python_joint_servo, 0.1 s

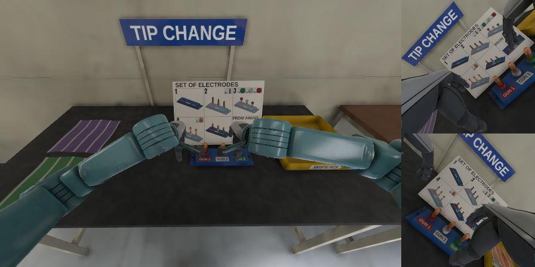R joints 78 38 -76 128 32 -96 81, 489 -117 168, 17 0 -98, 98 -1 17, 83, tips 15 -2 125, 21 96 125, 4 96 125. L joints 60 21 -57 123 17 -107 63, 491 68 167, 17 0 -99, -99 1 -17, 83, tips 15 3 124, 21 -96 126, 4 -96 125. Torso joints 295. Base. Head 0 43. Camera 155 0 536, 73 0 -68, 0 -100 0
right.servo_j([1.366, 0.662, -1.327, 2.238, 0.551, -1.667, 1.410])
right.gripper.move(0.083)
right.move_thumb(0.015, -0.002, 0.125)
right.move_index(0.021, 0.096, 0.125)
right.move_middle(0.004, 0.096, 0.125)
left.servo_j([1.044, 0.366, -0.996, 2.147, 0.294, -1.864, 1.096])
left.gripper.move(0.083)
left.move_thumb(0.015, 0.003, 0.124)
left.move_index(0.021, -0.096, 0.126)
left.move_middle(0.004, -0.096, 0.125)
torso.move(0.295)
base.move(0.000, 0.000, 0.000)
head.move(-0.002, 0.751)

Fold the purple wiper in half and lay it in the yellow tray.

right.servo_j([1.366, 0.663, -1.327, 2.239, 0.551, -1.667, 1.410])
right.move_middle(0.004, 0.095, 0.125)
left.move_thumb(0.015, 0.002, 0.124)
left.move_index(0.022, -0.096, 0.125)
base.move(-0.005, 0.066, -0.002)
